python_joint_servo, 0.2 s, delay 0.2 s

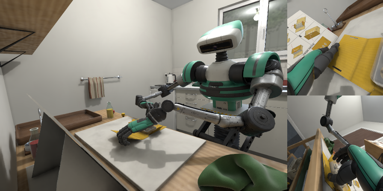R joints 33 58 -33 97 140 -61 -114, 479 -148 893, 36 66 -67, -31 75 58, 41, tips 15 19 124, 21 75 126, 4 75 125, -12 76 122, -27 78 109. L joints 57 14 -44 78 25 -56 20, 677 10 865, 24 -11 -96, -89 37 -26, 0, tips 65 -96 80, 23 -81 105, 4 -84 111, -13 -78 106, -32 -69 91. Torso joints 218. Base. Camera 877 510 1162, -46 -87 -16, -88 48 -5
right.servo_j([0.576, 1.018, -0.581, 1.701, 2.435, -1.071, -1.996])
right.gripper.move(0.041)
right.move_thumb(0.015, 0.019, 0.124)
right.move_index(0.021, 0.075, 0.126)
right.move_middle(0.004, 0.075, 0.125)
right.move_ring(-0.012, 0.076, 0.122)
right.move_little(-0.027, 0.078, 0.109)
left.servo_j([0.991, 0.245, -0.769, 1.361, 0.444, -0.975, 0.346])
left.gripper.move(0.000)
left.move_thumb(0.065, -0.096, 0.080)
left.move_index(0.023, -0.081, 0.105)
left.move_middle(0.004, -0.084, 0.111)
left.move_ring(-0.013, -0.078, 0.106)
left.move_little(-0.032, -0.069, 0.091)
torso.move(0.218)
base.move(0.000, 0.000, 0.000)

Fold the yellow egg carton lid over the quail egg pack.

right.servo_j([0.576, 1.011, -0.585, 1.691, 2.433, -1.074, -2.000])
right.gripper.move(0.049)
right.move_thumb(0.018, 0.011, 0.126)
right.move_index(0.021, 0.075, 0.125)
left.servo_j([1.016, 0.279, -0.765, 1.559, 0.448, -1.160, 0.424])
left.move_thumb(0.064, -0.096, 0.079)
left.move_middle(0.005, -0.084, 0.111)
left.move_little(-0.032, -0.069, 0.092)
